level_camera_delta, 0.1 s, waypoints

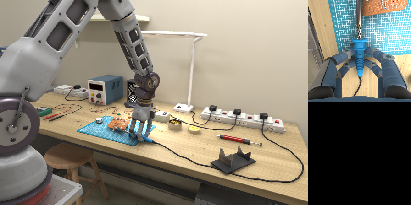R -49 422 835, -10 99 5, 44 0 90, 16, tips 18 -15 147, 18 17 147, -18 16 146, -18 -16 146. Base. Camera 441, 1 31 95, 100 -3 0

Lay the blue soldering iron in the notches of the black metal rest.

R500494500500499500485t500518492i500474488m500475488r500523489 B500501500
